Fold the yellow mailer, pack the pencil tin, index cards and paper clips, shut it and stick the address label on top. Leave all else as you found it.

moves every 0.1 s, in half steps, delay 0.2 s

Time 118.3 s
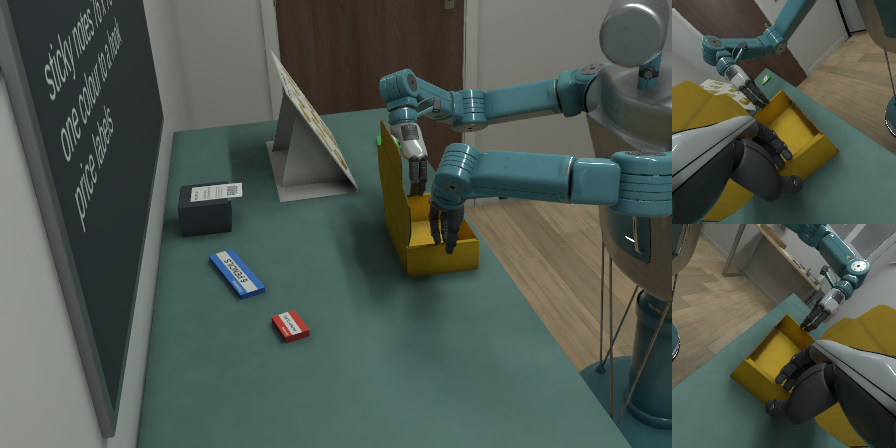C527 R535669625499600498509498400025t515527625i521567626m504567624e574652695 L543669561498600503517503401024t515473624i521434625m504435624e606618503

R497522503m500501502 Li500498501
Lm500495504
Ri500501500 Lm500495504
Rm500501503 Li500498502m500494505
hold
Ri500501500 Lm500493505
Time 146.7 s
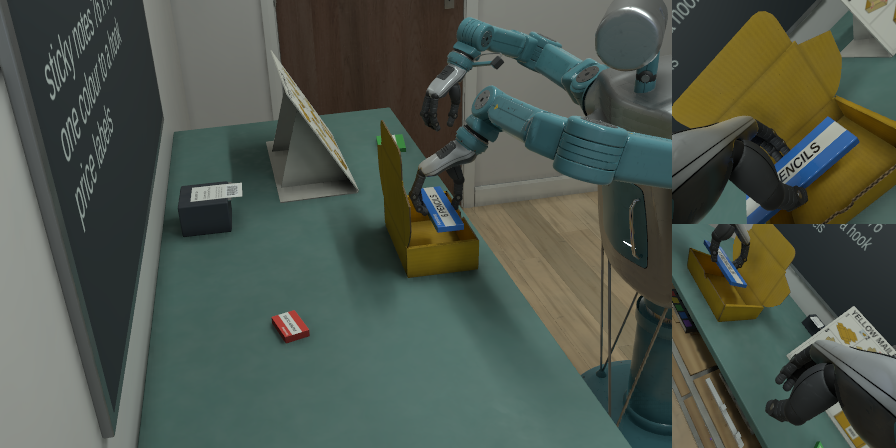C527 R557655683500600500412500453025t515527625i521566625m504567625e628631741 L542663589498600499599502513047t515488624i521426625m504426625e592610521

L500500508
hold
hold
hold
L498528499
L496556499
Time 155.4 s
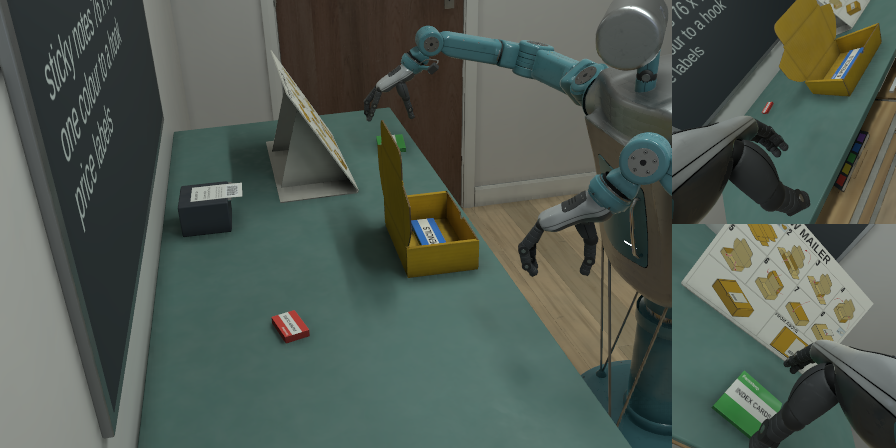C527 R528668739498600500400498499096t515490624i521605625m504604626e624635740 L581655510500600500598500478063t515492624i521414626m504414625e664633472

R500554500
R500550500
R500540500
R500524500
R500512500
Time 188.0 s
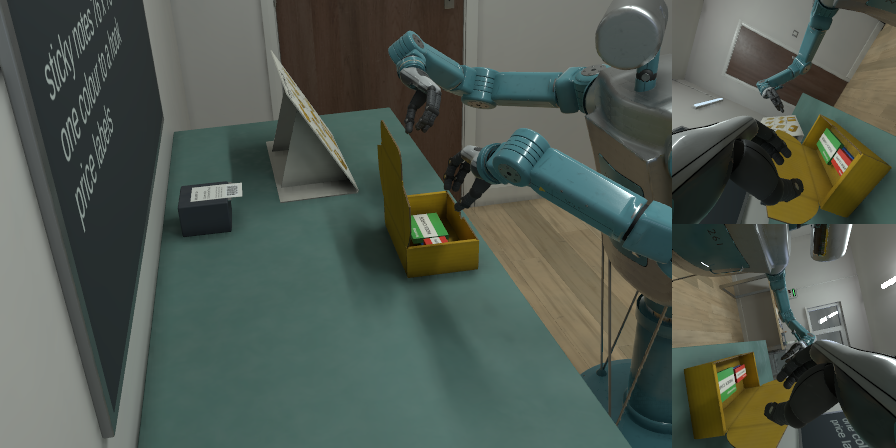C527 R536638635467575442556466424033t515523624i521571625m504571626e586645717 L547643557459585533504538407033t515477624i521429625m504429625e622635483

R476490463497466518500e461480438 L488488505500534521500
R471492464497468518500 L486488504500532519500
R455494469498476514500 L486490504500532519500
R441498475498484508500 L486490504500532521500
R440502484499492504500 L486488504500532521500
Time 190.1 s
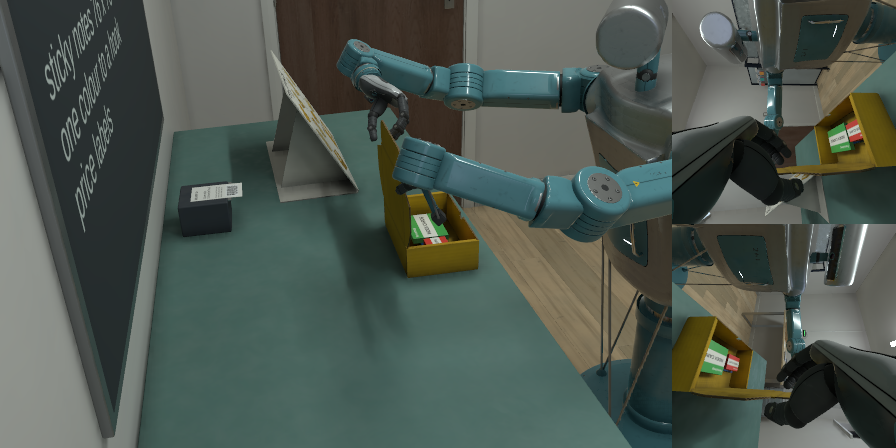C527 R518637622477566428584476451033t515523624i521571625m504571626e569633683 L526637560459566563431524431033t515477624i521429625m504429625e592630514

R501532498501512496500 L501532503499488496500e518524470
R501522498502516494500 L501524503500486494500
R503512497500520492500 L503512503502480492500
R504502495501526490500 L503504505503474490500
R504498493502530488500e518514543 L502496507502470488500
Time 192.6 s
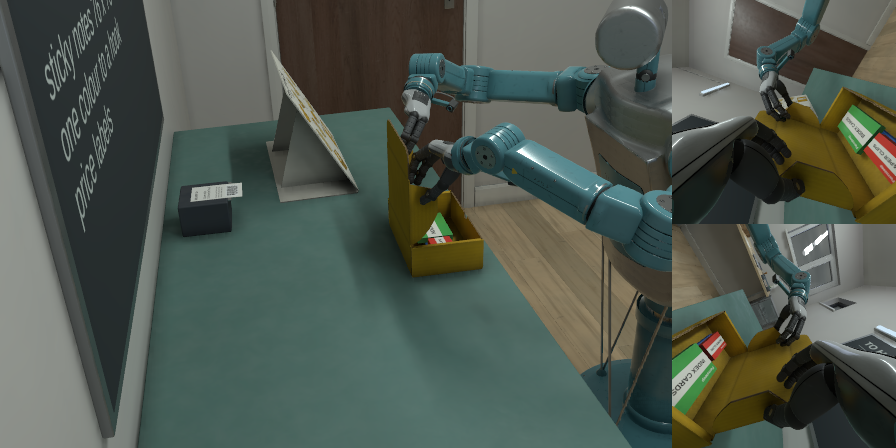C527 R527644614454582465503463407037t514519625i521571625m504571625e580640709 L532645570447582522520537409034t516478624i521429625m504429626e611631490

R506508500503494503500t501501500i500496500m500495500 L506506500497506503500t499499500i500504500m500505500
R518516501506486508500 L518516497494514506500t499501500
R518516501506486508500i500496500m500495500 L518516497492516506500i500504500m500506499
R510510501503492505500i500496500m500495500 L511508499i500504500m500506499
Ri500496500m500495500 L503504499t501500500i500504500m500505500
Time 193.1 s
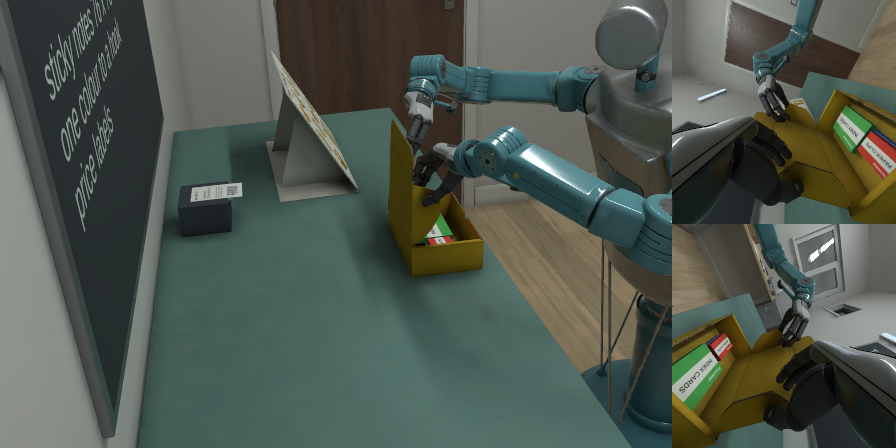C527 R529647614453581465511466407033t514518624i521567625m504566625e581641710 L535647570446581522513535407031t515479624i521433625m504434625e613632489

R499502502i500496500m500495500 Li500504500m500504500
Ri500496500m500495500 L499502497i500504500m500504500
R499500502i500496500m500495500 Lt501499500i500504500m500505500
R499500502i500496500m500495500 L501500498i500504500
R499500502i500495500m500495500 L501500498i500505500m500504500
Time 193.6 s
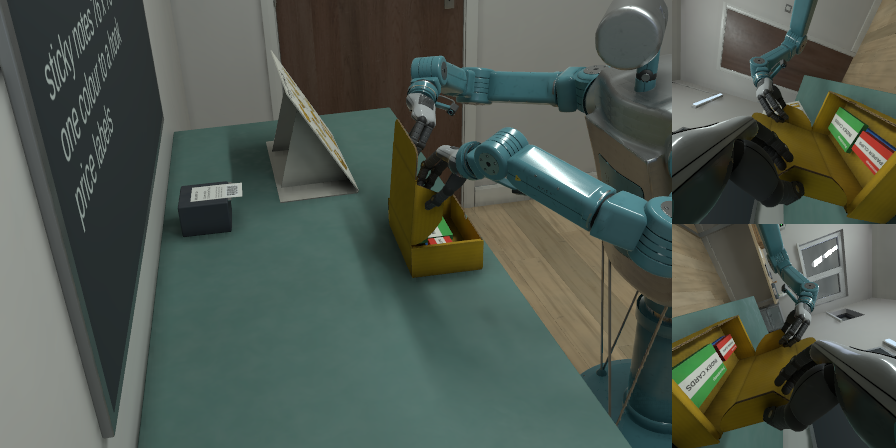C527 R530647615453581464512466407028t514518624i521562625m504560625e581642711 L535647569446581523512534407027t514481624i521438625m505440625e613633489

R499500502i500495500m500495500 L501500498i500505500m500505500
Ri500495500m500495500 Li500505500m500505500
R499500502i500495500m500496500 L501500498i500505500m500505500
Ri500495500 Li500505500
Rt501509499i500498499m500499499 Lt501493499i500502499m500500499
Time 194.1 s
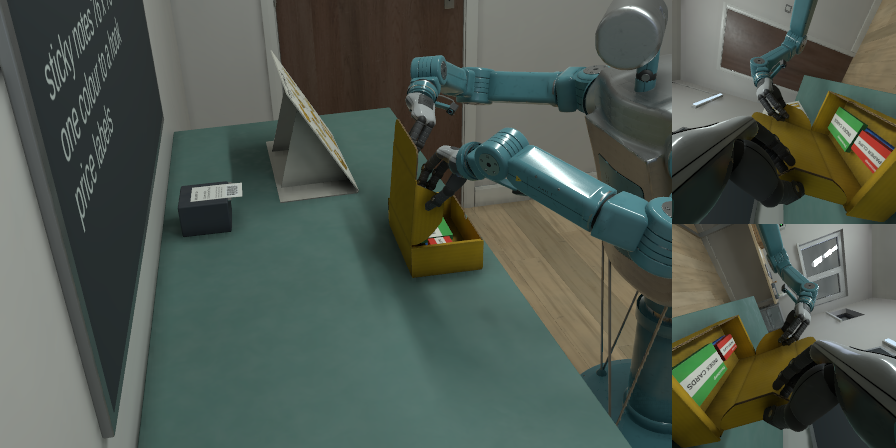C527 R529647615453581464512466407020t514518624i521554626m504552626e581642711 L535647569446581523512534407019t514481624i521445626m505448625e613633489

Rt502519496i499493496m500497497 Lt502483497i499507496m500502498
Rt503529493i499488493m501493496 Lt503472493i499512493m500506496
R501500498t504531490i499486492m501492496 Lt504469490i499515492m500508496
L499500502i499510495
Rt503524491i499487494m500491496 Lt503476491i499513494m501508497
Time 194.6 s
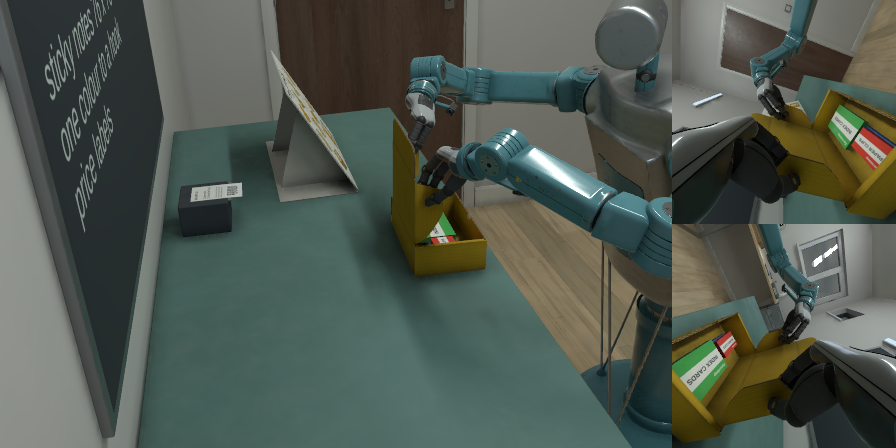C527 R529647615453581465512466407000t515532622i520546622m505547623e581642711 L535647568446581522512534407000t515468622i520454622m504452623e613633489

Ri499486494 Li498514494
R505500497499498504500t503524491i499485494m500490496 L505500504501500504500t502476491m500509497
R511502497499498510500t503525490 L513504506499502510500t503475490i498514493m498508496
R524508497498498520500t503526490 L522508509498502520500
R537514497496498528500 L532514512495502530500e534504477
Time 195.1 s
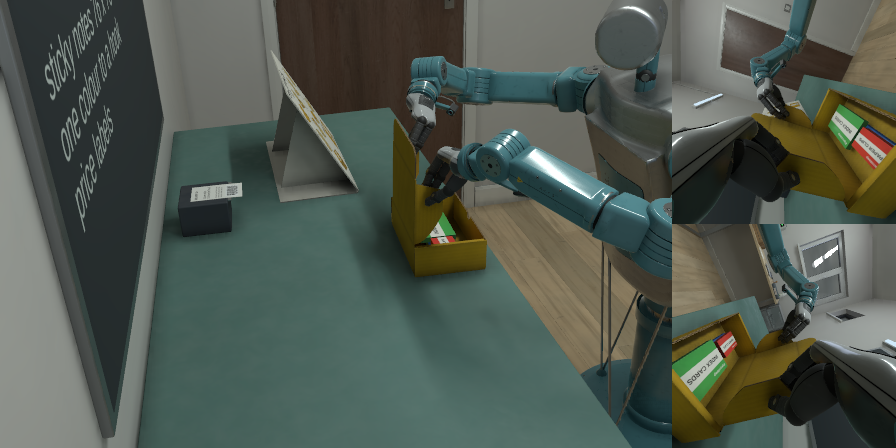C527 R530647615452580464513466407000t515532623i520544623m504546624e582642711 L536647568444580522511534406000t515468623i521455623m507454624e614633488

R542522498495496536500 L540522512495504536500e539508476
R544528499495496538500 L543528511495506538500
R542536500495494538500 L541536510495506538500
R540540500496494539500 L539540510495504538500
R535546500496494539500 L535546509495506538500
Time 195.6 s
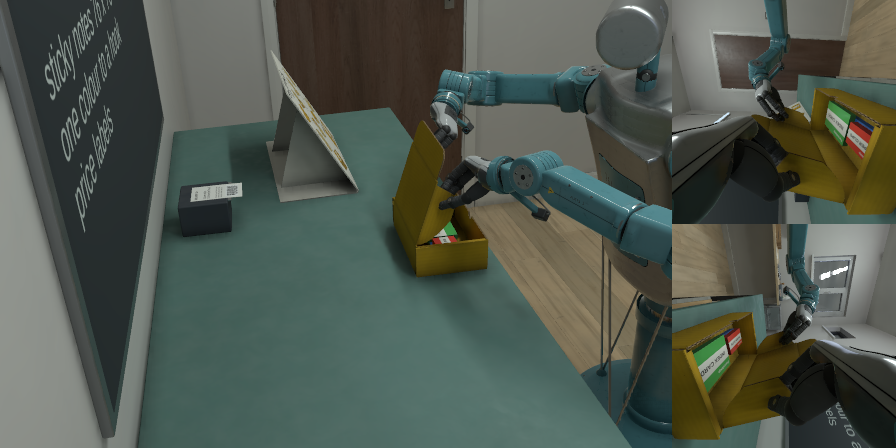C527 R539652616430559461526470408000t515531623i520544623m503544624e591648721 L545652570422560520498530405000t515468623i520455623m507455623e624637482

R530550499496496539500 L531550509495506538500
R526552498496496539500i499485491m502494496 L525550508495504538500
R524550497496494539500 L523550507493504537500t504474490i499515492
R518544497498496533500 L517544507494504534500
R513534498499496525500 L511534505495504524500
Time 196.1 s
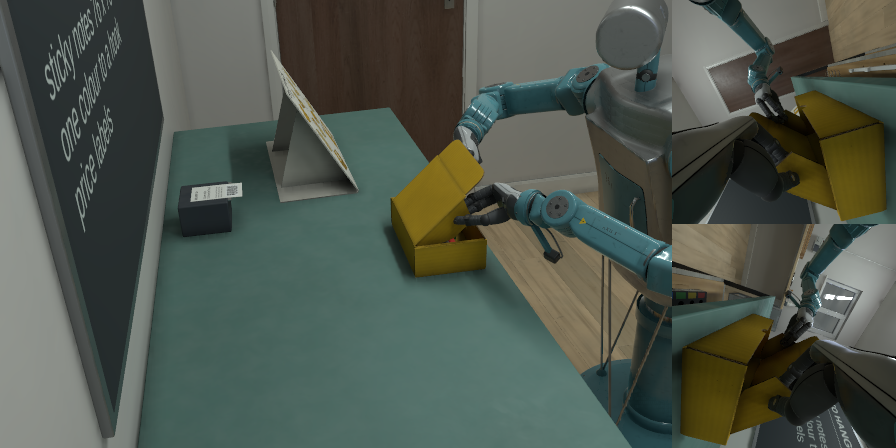C527 R545661617416533458536478409000t515531623i520545623m503543623e599657725 L551661571408534520488522403000t515468623i520455623m507455623e632649480

R509522497498496514500 L507522504498502514500
R506510495498498506500
R504504495
L501502504500502500500
Lt505474489
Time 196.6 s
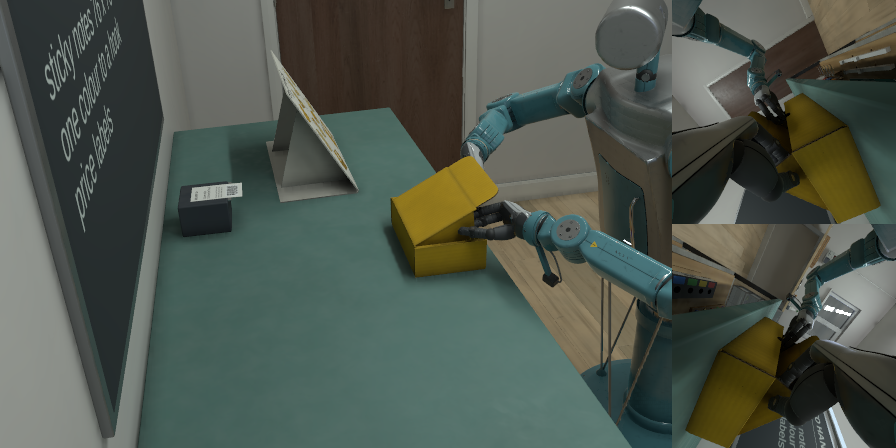C527 R547667617412519457541484410000t515531623i520545623m503543623e605666726 L553667571404520520484517403000t515468623i520455623m507455623e638660481

Rt502520494i499488494m501496498
Rt501507498i500496498m501499499
Rt500499500i500501500m500501500
Ri500501500
Rt500499500i500502500m499502500
Rt501500499i500503500m499503500 Lt506474490i498516491m498507496
Rt501497500i500509501m499508501
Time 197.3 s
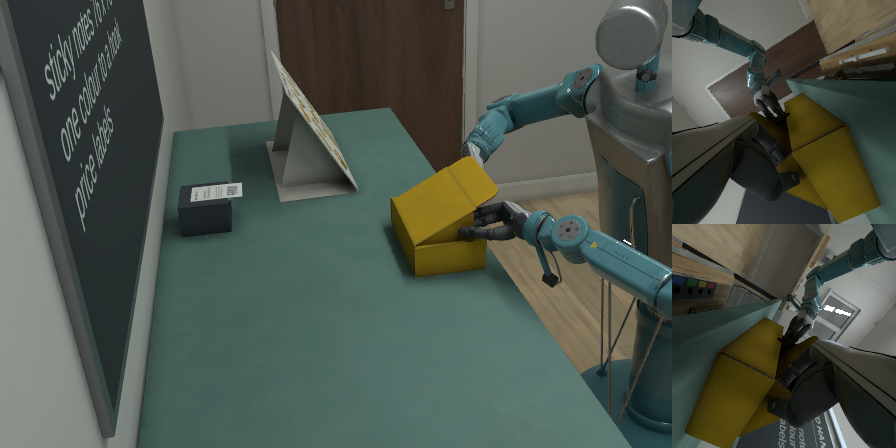C527 R548667617412519456541483410002t514528624i520546623m504544623e605667726 L553667571404519520483516403000t515468623i520455623m507455623e638660481

Rt501492500i500515502m499517502
Rt502487500i500520502m500523502
Rt502481500i500522501m501520501
Rt502478499i500523501m502519501
Rt501479499i501522500m501518501
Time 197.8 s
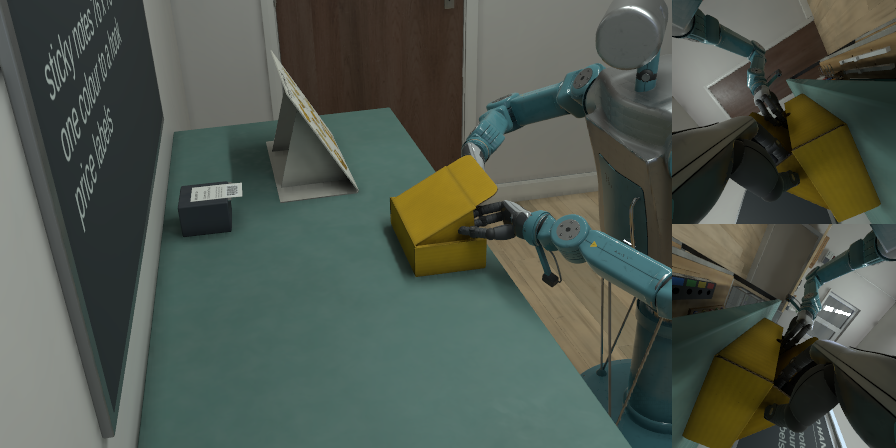C527 R548667616412519456541483410028t514518624i520560625m502560625e605666726 L553666572404519520483516403000t515468623i521455623m506455623e638660481

Rt499485500i501521500m501520501
Rt501489499i500519500m500522500
Rt499495500i500512500m500517499
Rt499500500i500506500m500510499
Rt499503501
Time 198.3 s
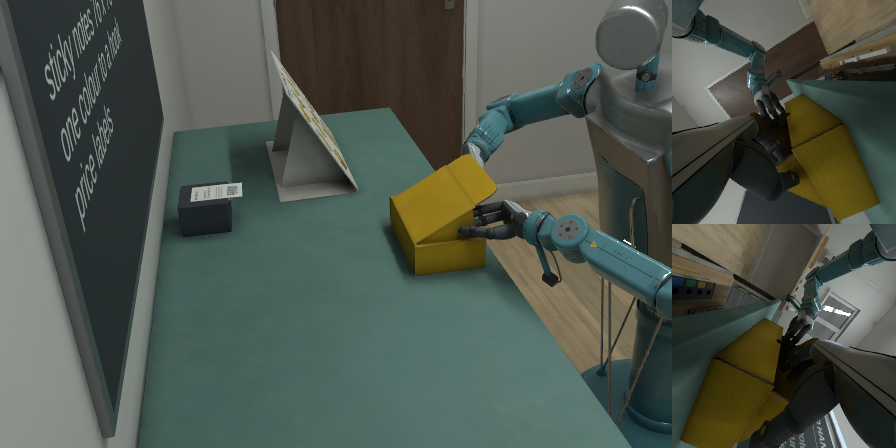C527 R548667616412519456541483410088t516490624i521595626m504591626e605666726 L553666572404519520483516403000t515468623i521456623m506455624e638660481

R503500505501496498500t500504501 Lt508474490
R507498513499492497500t500503501
R510496516497490495500
R510496516495490494500
R510494514495486494500
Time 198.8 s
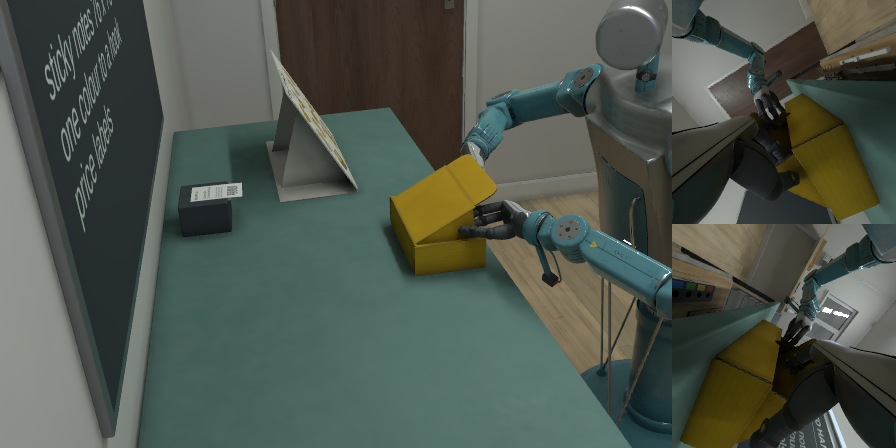C527 R549667618414520453544482412094t515492624i521601626m504601625e606661729 L553666572404519520483516403000t515468623i521455623m506454624e638660481

R514492515493480496500
R516486517489476495500
R516486522487474494500e500430513
R517486526490472493500e507452511
R515490532492472491500e513466512
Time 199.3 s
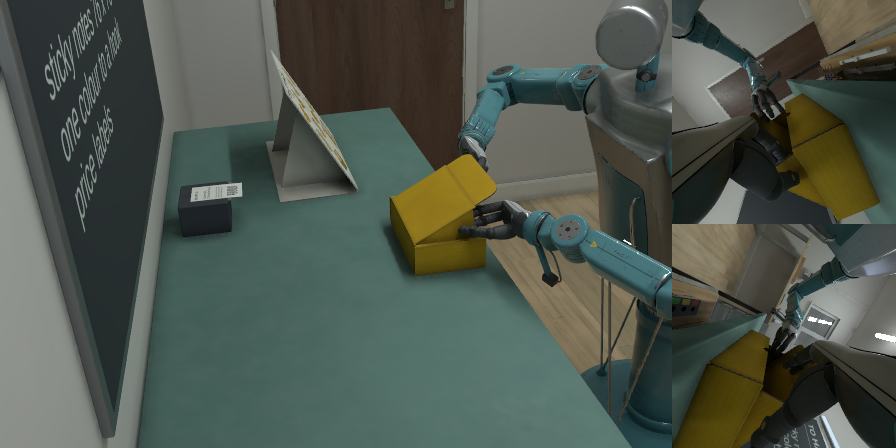C527 R553664621424520438557474422093t515492624i521601626m504601625e606644734 L553666572404519520483516403000t515468623i521455623m506454624e638660481

R505490544495476488500
R496490553497480489500
R492492552497482489500
R493494544499486489500
R496492526501494490500
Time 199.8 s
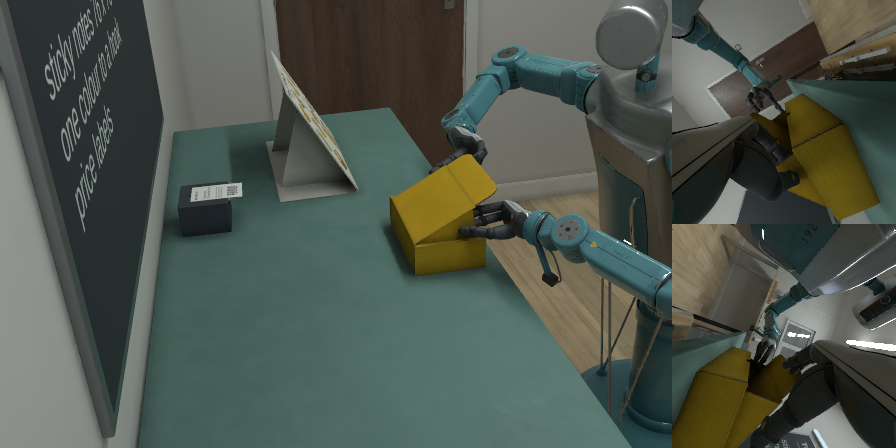C527 R555661632441522422569464437093t515492624i521601626m504601625e610637736 L553666572404519520483516403000t515468623i521455623m506454624e638660481

R498488508501504490500
R500476494503516484500
R500468492505522478500 Lt509475490i498516490
R502462492506526475500
R500462492504526474500
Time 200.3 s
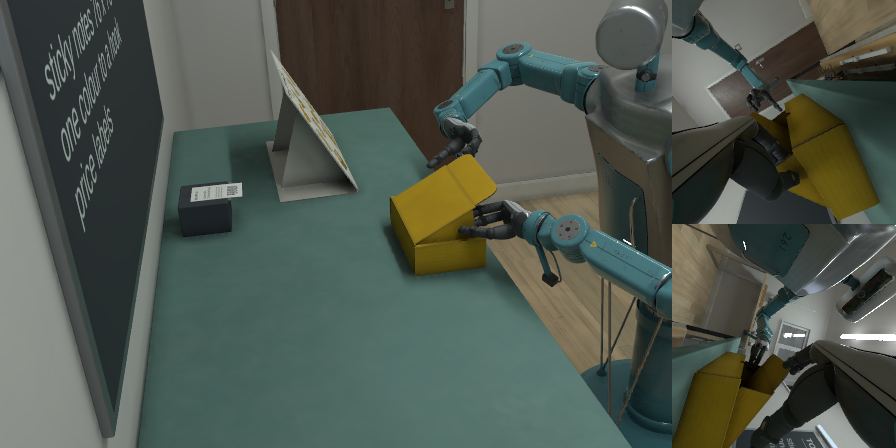C527 R555658636443528423565457437093t515492624i521601626m504601625e613636738 L553666572404519520483516403000t515468623i521455623m506454624e638660481

R500460492504526474500
R500460492506526475500
R502464492505524476500
R500470492502520480500
R500474494501518482500
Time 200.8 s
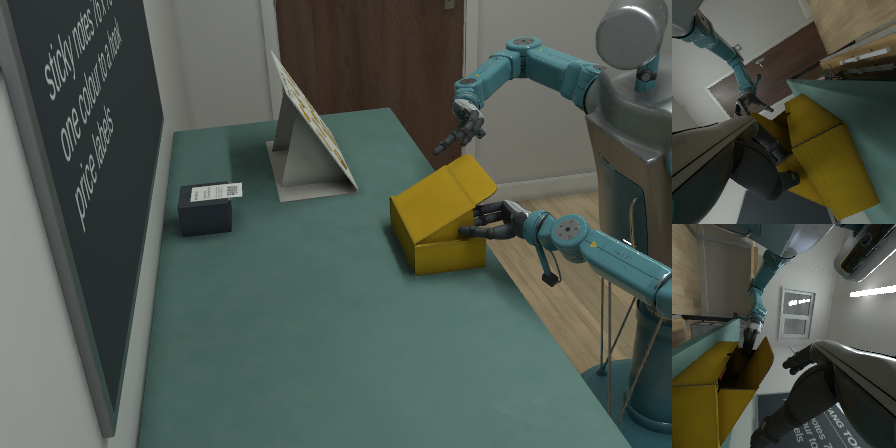C527 R555648634435547441534449421093t515493624i521601626m504601625e618631739 L553666572404519520483516403000t515468623i520455623m506454624e638660481

R501482498502512488500
R500490500
hold
hold
hold
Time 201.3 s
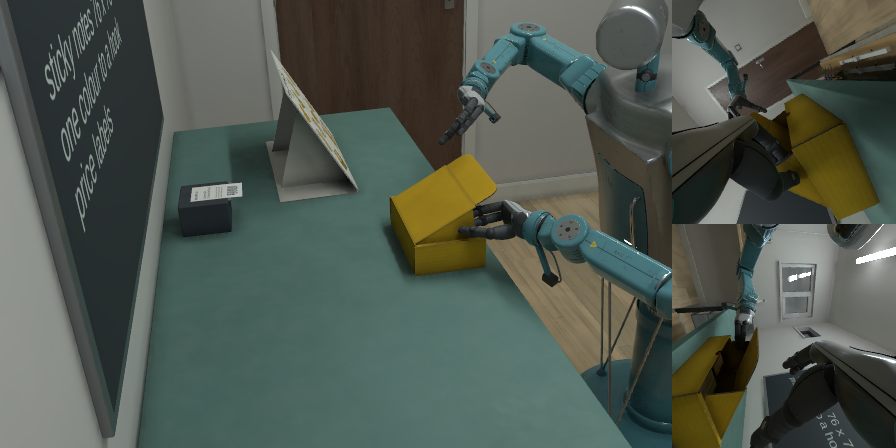C527 R555643633434555449520447418093t515492624i521601626m504601625e618624739 L553666572404519520483516403000t515468623i520455623m506454624e638660481

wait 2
Re497510501
hold
Re499514502 Lt510475490i498517490m499509494e499500502
hold
Re499516502 Lm499508495e499500502
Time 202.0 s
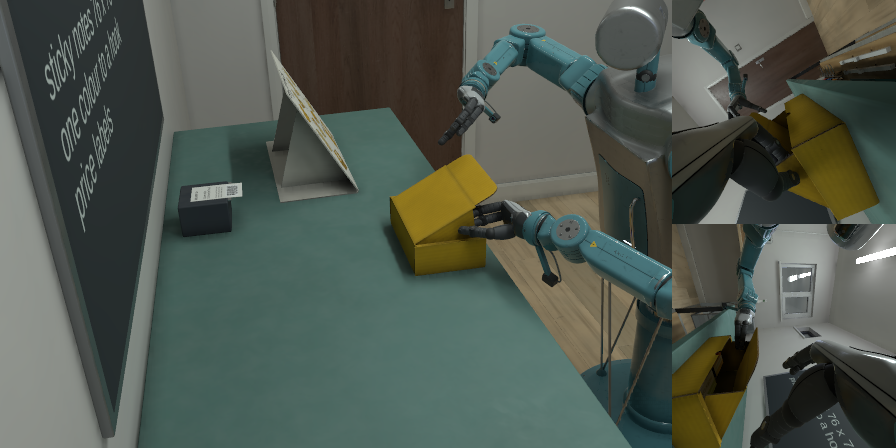C527 R555643633434555448520447418093t515492624i521601626m504601625e618625739 L553667572404519520483516403000t515468623i520455623m506454624e637660481

Lm500505497
Re499518502 Le500500500
Lm500508496
Re497516501 Lm500505497e500500500
Lm501503499
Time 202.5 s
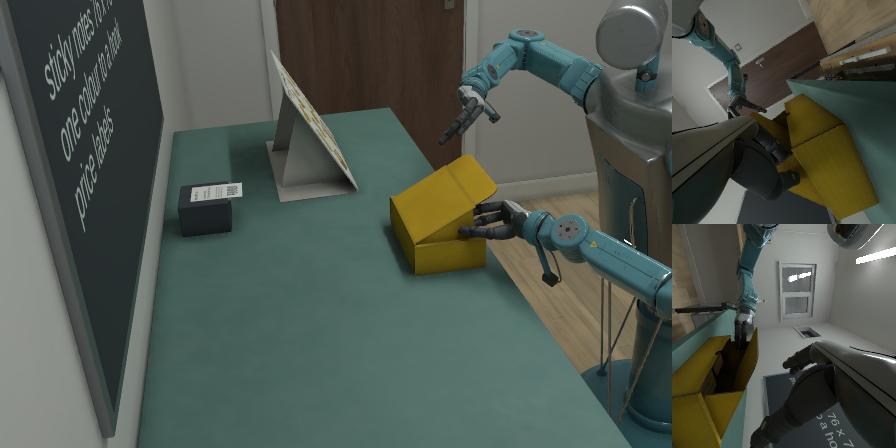C527 R555643633434555448520447418093t515492624i521601626m504601625e617629739 L553667572404519520483516403000t516468623i521455623m504454624e638660481

Re500516500 Lt509475490m502502499
hold
Re498518499 Lm501506497e500502500
Lt508477491m501507496
Re499518497
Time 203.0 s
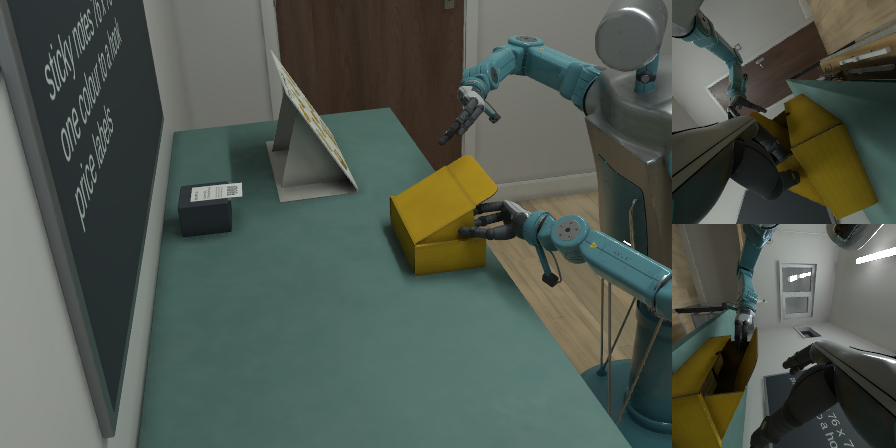C527 R555644633434555448520447418093t515492624i521601626m504601625e617632739 L553667572404520520483516403000t516467623i521455623m504453625e637661481

hold
Re500520500 Lm500509495
Lm500510494
Re497520497
Re495524496 Lm501506497
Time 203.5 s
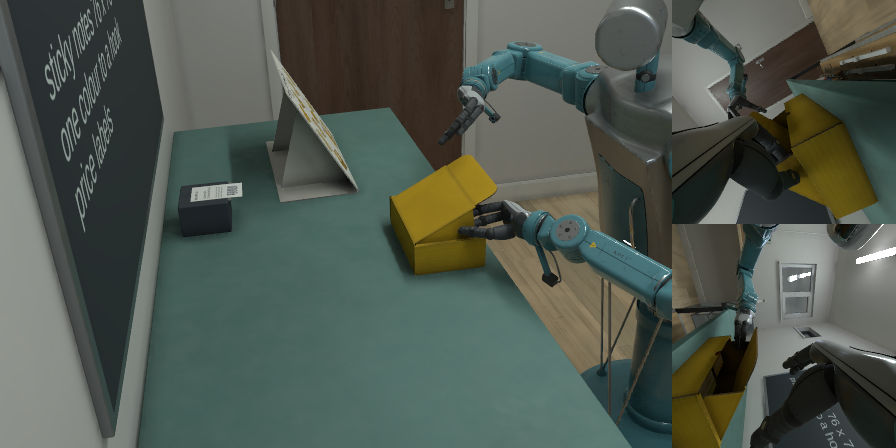C527 R555643633434555448520447418093t515492624i521601626m504601625e617636739 L553667572404519520483516403000t516467623i521455623m505453625e638661481

Re497524497 Lm502504498
Re497522497
Re495526494 Lm502505497
R501494496500504494500 Lm501507496
R503482490503514484500 Lm501508495
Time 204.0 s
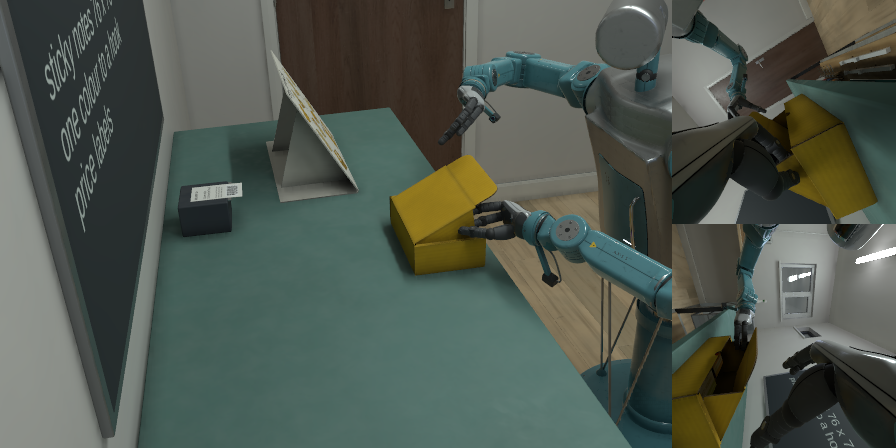C527 R555643633434555448520447418093t515492624i521601626m504601625e616641739 L553667572404520520483516403000t516467623i521455623m504453625e638661481

R503476484505520478500e462508482
R501484482504520480500e452530473
R505490476504514487500e439564454
R505492476504512489500e422614415
R501492484502516488500e416644372
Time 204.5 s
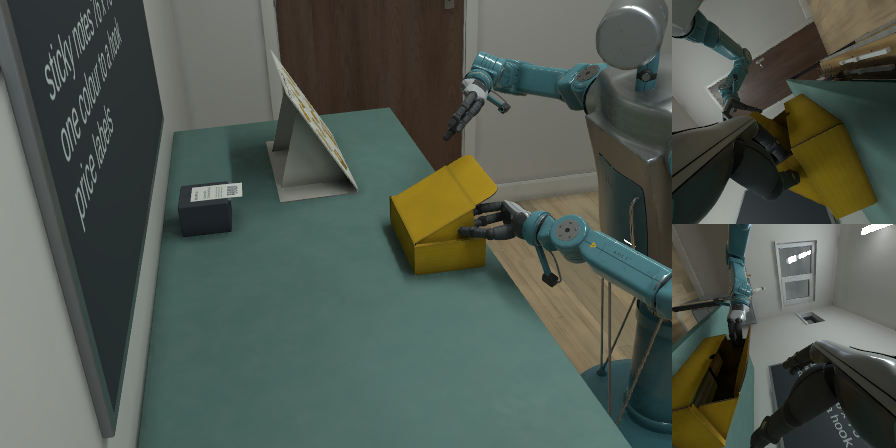C527 R556640631437564457504448415093t515493624i521601626m504601625e609646735 L553667572404520520483516403000t516467623i521455623m504453625e638661481

R499496489501518484500e420636333
R502498486501518484500e430598321
R505498478503518482500e440556320
R507496471506520481500e449522306
R509494465507522477500e462496310
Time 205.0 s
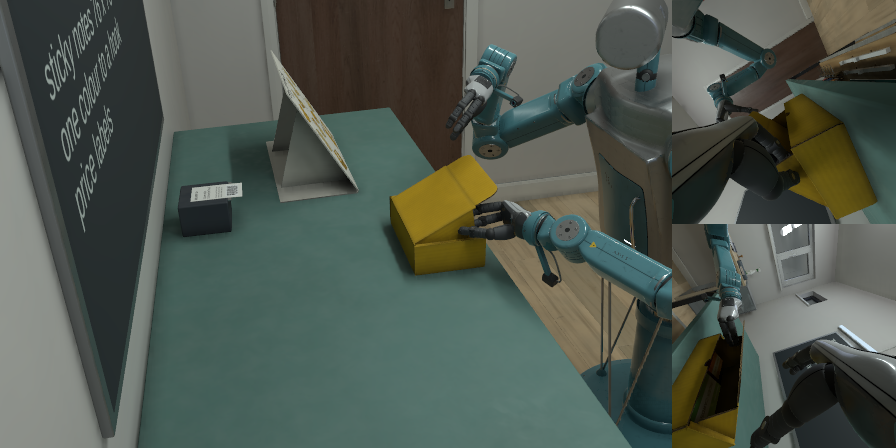C527 R556639627440573466486449415093t515493624i521601626m504601625e589676701 L553667572404520520483516403000t516467623i521455623m504453625e638661481

R507498471505516483500e478486374
R504498487504508493500e491488449
R501500498 Lt507478491i498518489m501509494
hold
hold
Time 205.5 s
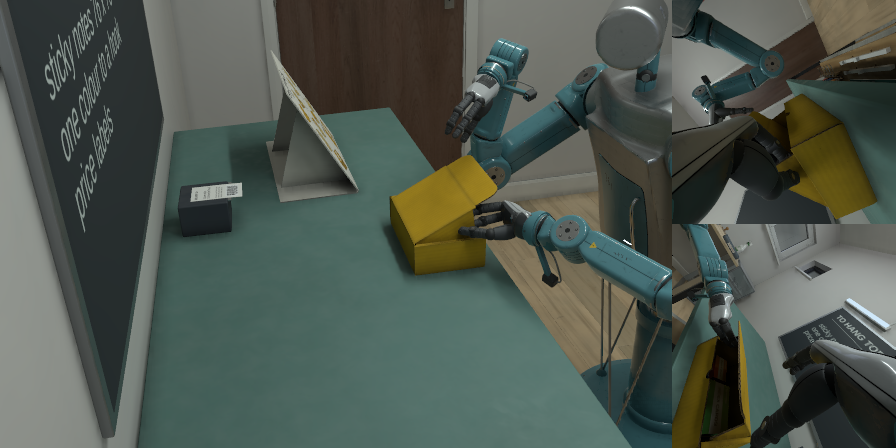C527 R558639621448582477467455417093t515493624i521601626m504601625e581678666 L553667572404520520483516403000t516467623i521455623m504453625e637661481

Lm502506496
hold
hold
R501496496501496504500
R504492487505490510500e495492515
R507488477509482518500e491486529
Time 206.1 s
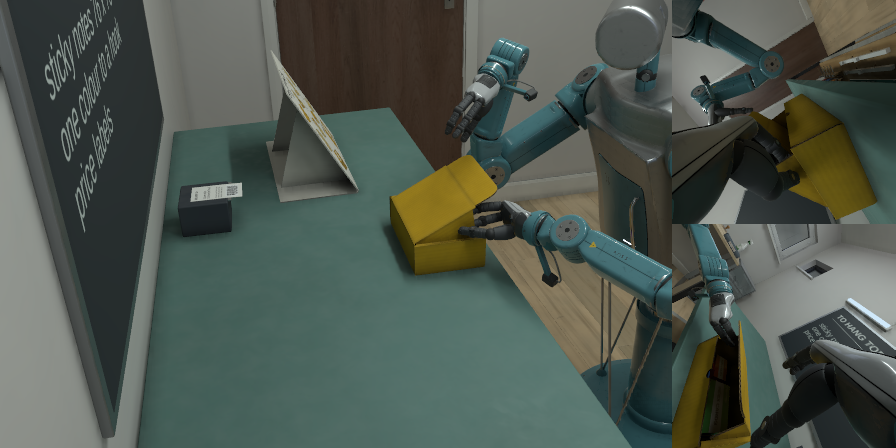C527 R558639621447582477467456417093t515493624i521601626m504601625e581678666 L553667572404520520483516403000t516467623i520455623m503453624e638661481

R512484468511474526500e489482536
R520486462513466531500e486478544 Lt507478492i498518489m502508496
R528488456517458534500e487470557
R536496452517452533500e488464565
R544506451516448530500e492460573
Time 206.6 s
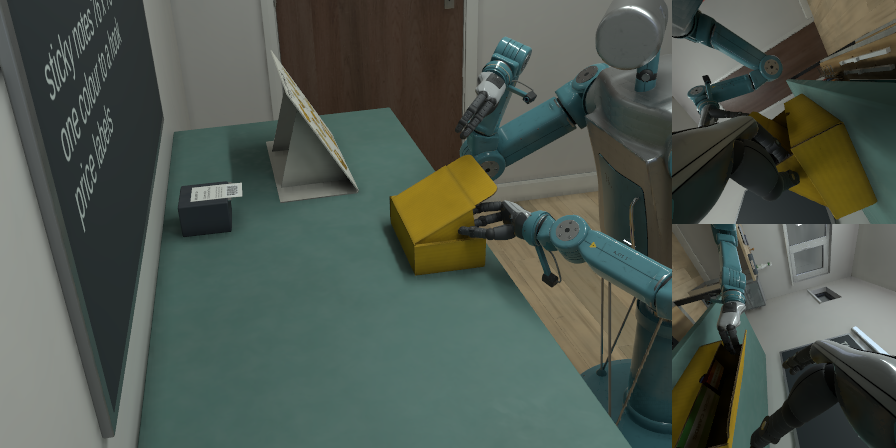C527 R560635614438574473491459409093t515493624i521601626m504601625e579674673 L553667572404520520483516403000t515467623i520455623m503453624e638661481

R550520455515446526500e498454581
R553528464513446519500e505450585
R552532474508450509500e512446590
R546532485501454498500e520444592
R534528498494464492500e528446592
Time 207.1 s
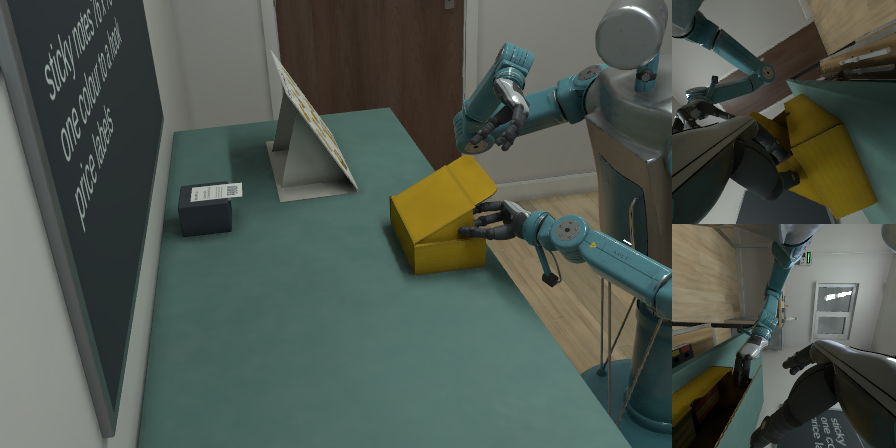C527 R573638601438562453544478413093t515493624i521601626m504601625e578659696 L553667572404520520483516403000t515468623i521456623m502453625e638660481

R519520508486476485500e537446589
R503508518479488481500e547448586
R482496526473500479500e555452580 Lt506478492m503508495
R463486532469512478500e559458575
R446480540467524479500e561464567 Lm501510493
